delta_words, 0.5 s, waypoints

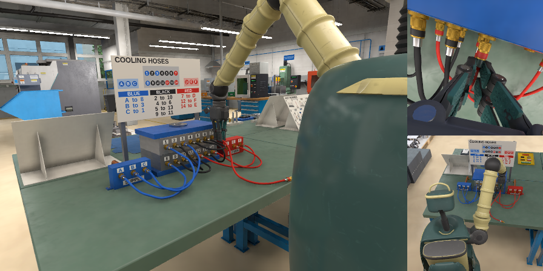R 69 255 1156, -1 100 1, 77 0 64, 9. Base. Camera 391, -1 21 98, 100 3 0

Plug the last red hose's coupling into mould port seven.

R left 7 down 1 away 7 tipaway 1 tipleft 1 close 9 B500500500
